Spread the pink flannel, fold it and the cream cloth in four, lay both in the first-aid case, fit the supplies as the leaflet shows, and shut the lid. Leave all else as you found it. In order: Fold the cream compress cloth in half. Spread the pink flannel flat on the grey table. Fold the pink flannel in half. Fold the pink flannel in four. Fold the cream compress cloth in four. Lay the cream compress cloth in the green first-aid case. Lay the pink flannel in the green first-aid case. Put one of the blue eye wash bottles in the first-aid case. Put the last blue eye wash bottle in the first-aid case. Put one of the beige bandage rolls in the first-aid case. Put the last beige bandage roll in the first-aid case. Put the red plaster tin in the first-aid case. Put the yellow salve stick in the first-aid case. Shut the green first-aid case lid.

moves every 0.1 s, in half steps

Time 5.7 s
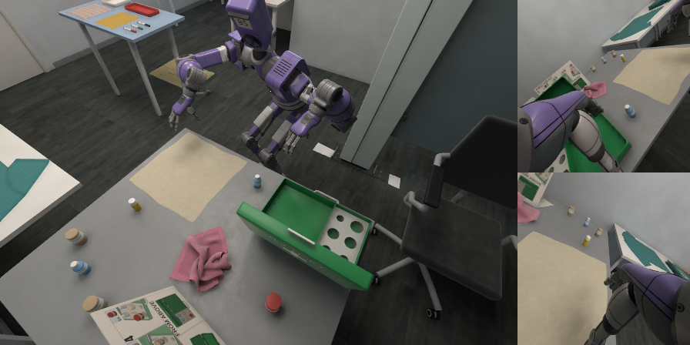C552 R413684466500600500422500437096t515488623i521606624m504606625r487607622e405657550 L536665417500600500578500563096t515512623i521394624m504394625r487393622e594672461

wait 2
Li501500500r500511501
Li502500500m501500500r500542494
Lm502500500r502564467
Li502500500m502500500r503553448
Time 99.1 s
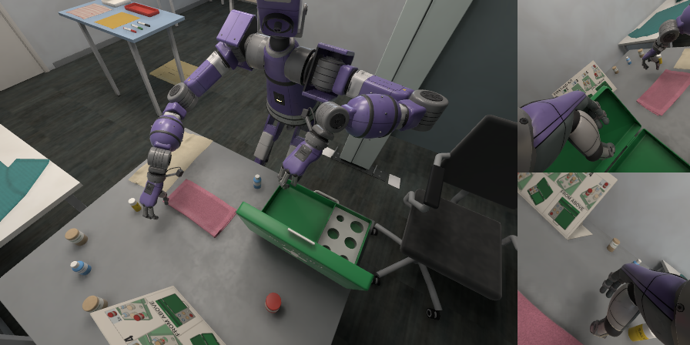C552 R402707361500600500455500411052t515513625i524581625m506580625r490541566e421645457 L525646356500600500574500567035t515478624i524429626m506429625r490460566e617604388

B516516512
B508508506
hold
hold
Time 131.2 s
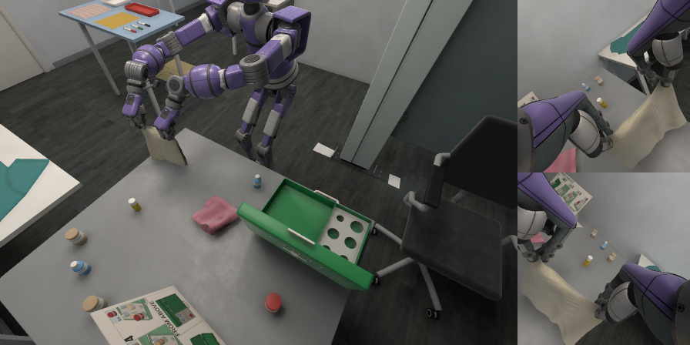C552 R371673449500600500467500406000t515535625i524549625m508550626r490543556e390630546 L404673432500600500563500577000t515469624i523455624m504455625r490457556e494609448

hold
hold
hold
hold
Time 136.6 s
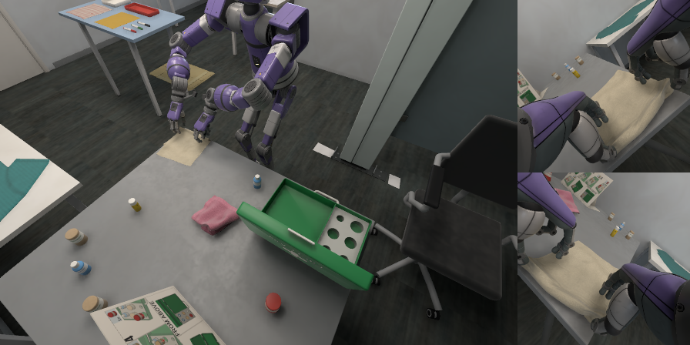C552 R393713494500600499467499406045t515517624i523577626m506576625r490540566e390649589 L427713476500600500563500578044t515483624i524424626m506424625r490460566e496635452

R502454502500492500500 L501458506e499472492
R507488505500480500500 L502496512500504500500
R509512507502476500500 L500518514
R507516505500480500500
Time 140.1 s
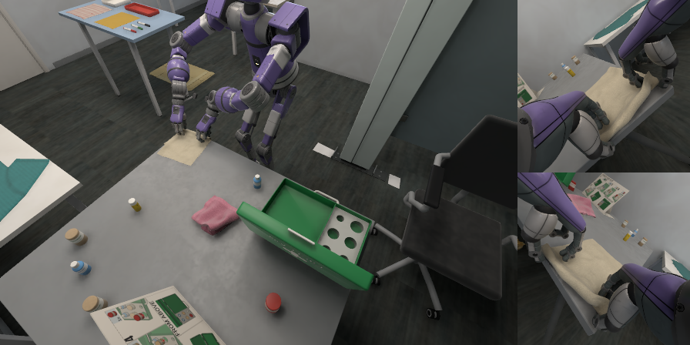C552 R394722496500600498484498401031t515524624i524570626m506569625r490540566e390649591 L427722482499600499564502577031t515476624i524430626m506431625r490460566e494640457

Rt500504500i500494500m500495500 Lt500496500i500506500m500504500
Ri500494500m500495500 Lt500496500i500506500m500505500
Rt499504500i500494500m500495500 Lt499495500i500506500m500505500
Rt499504500i500494500m500495500 Lt499495500i500506500
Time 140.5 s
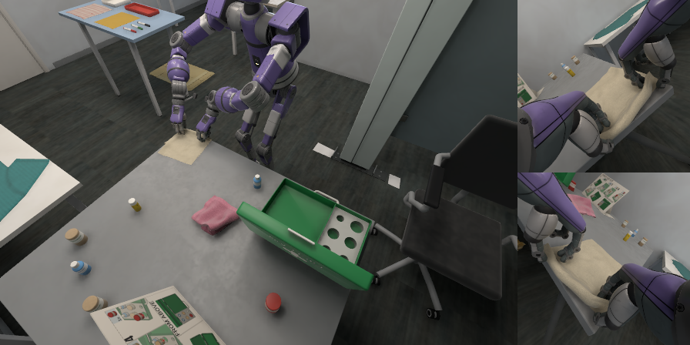C552 R394722496500600498484498401022t516527624i524565626m507564625r490540566e390649591 L427722483499600499564502576022t516472625i524435626m506435625r490460566e494640457

Rt500504500i500494500m500495500 Lt500496500i500506500m500504501
Rt500505500i500494500m500495500 Lt500495500i499501500m500504501
Rt500505500i500493500m500495500 Lt500495499m500505500
Rt500505500i500499499m500495500 Lt500495500m500505500
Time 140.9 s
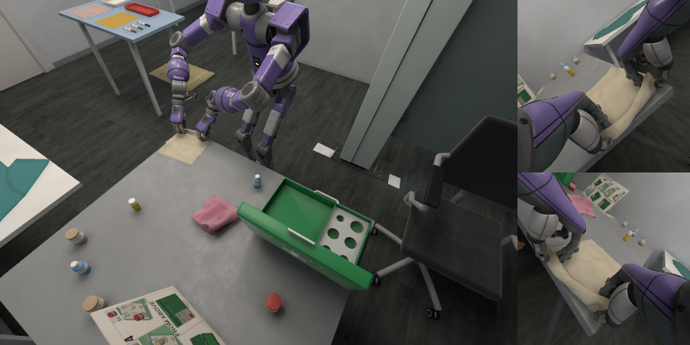C552 R394721496500600499484499401013t515531625i524559626m507559625r490540566e390648591 L427721483498600499564501576013t515467625i524439626m507439625r490460566e494640456

Rt500506500i499500499m500495500 Lt500494500m500505500
Rt500507500m500494500 Lm500502500
Rt500507500m500494500 Lt500493499m500499500
Rt500508499m499500500 Lt500492499
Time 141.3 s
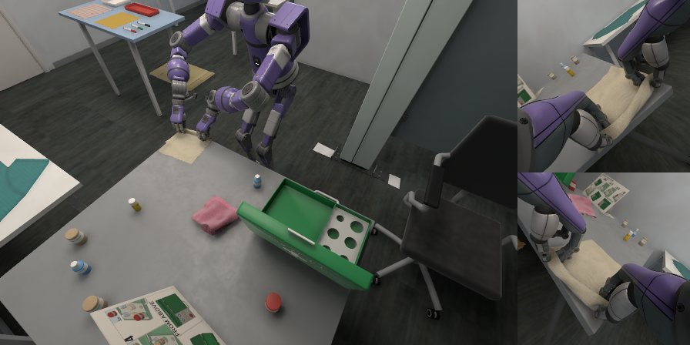C552 R394721496500600499484499401005t515535626i524559625m507553626r490540566e390648591 L427721483499600500565501576009t515464625i523438626m507442625r490460566e494640457

Rt500509499 Lt500495499i500501500m500501500
Rt500510499 Lt500490497i500505499m499505499r500500499
Lt501484494i499509498m499509497r500500497
Rm500499500 Lt502480492i499510497m499510496
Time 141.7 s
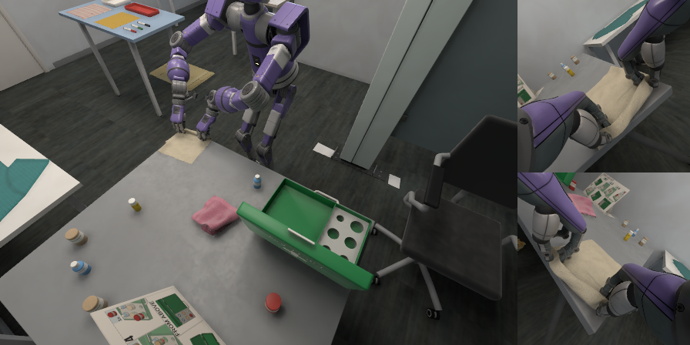C552 R395721497500600499484499401002t514540626i523559625m506555626r490540566e390648591 L427722483499600500565501576002t516459624i524441625m506443625r490460565e494640457

Rt501512496i500494499m500494498r500500499 Lt501483493r500500497
Rt502518494i499491498m500491497r500500497 Lr500500497
Rt502523491i498489496m499489495
Rm499489495r500500497 Lr500500497
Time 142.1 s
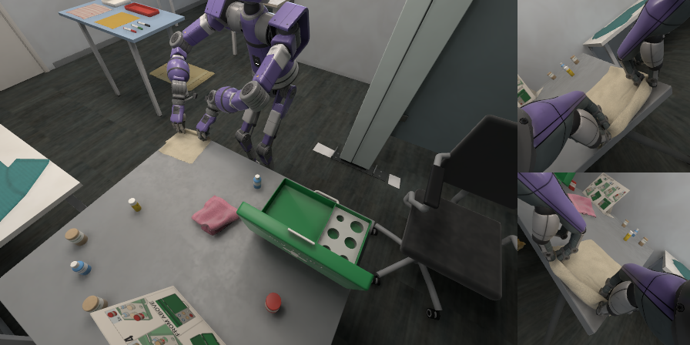C552 R394721496500600499484499401000t515540626i524557626m506554626r490540564e390648591 L427722483499600500565501576000t516457624i523444624m506444625r490460561e494640457

Rm499489495r500500497 Lr500499497
Ri498490497
Rr500500497 Lr500499498
Rr500501497 Lr500499498
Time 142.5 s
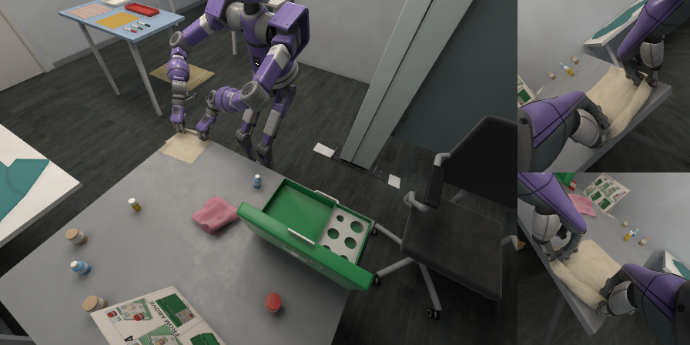C552 R394721496500600499484499401000t514541626i523557626m506554626r490540561e390649591 L427722483499600500565501576000t516457623i523444624m506444625r490459558e494640457

hold
Rr500501497 Lr500499499
Lr500499499
Rr500501498
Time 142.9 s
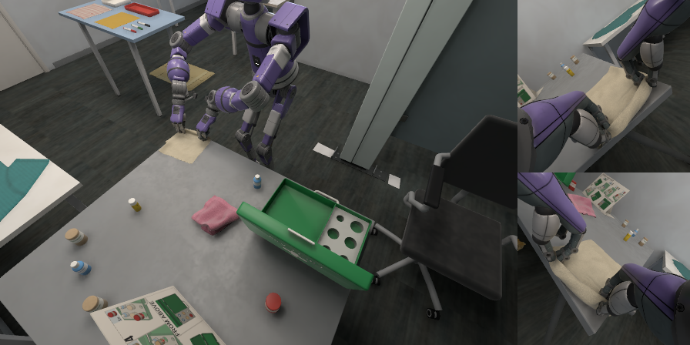C552 R395721496500600499484499401000t514540626i523557626m506554626r490542557e390649591 L427722483499600500565501576000t516457623i523444624m506444625r490457556e494640457

hold
Rr500501499
Rr500501499
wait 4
R497508504 L504506498
R496492502 L503490496
R496472499 L501470492
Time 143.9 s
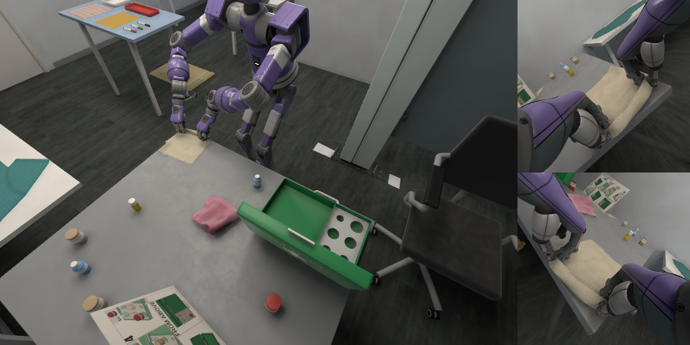C552 R394721496500600499484499401000t514541626i523557626m506554626r490543556e390648591 L427721483499600500565501576000t516457623i523444624m506444625r490457556e494639456

R493452491 L497452488e502468484
R492442483 L494444483e502460482
R488424471 L488426471e507448477
R483410462 L485412462e511440474
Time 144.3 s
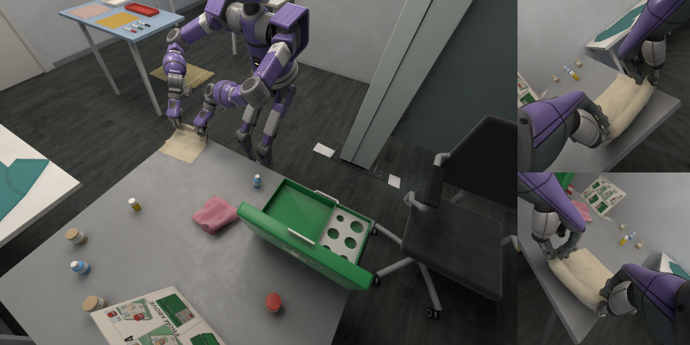C552 R392708493500600500483500401000t514541626i523556626m506554626r490543556e387643590 L425708479500600500565500576000t516456623i524443624m506445625r490457556e495631452

R481404458 L483404458e513434474
R482402456 L483402458e513436478
R482400456 L482400456e516436482
R480400456 L482400454e516436486
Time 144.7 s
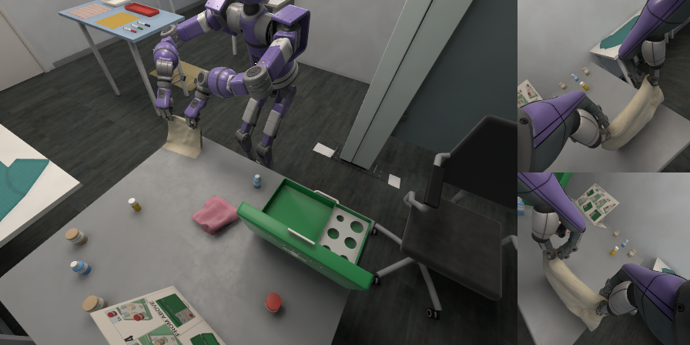C552 R389689485500600500484500401000t514541626i523556626m506554626r490543556e383636582 L422689471500600500565500576000t516456623i524443624m506445625r490457556e498617447

R480404456 L483404458e515440490
R480402456 L482404456e513444492
R486420466 L485420464e508456497
R489436473 L488436471e506466499
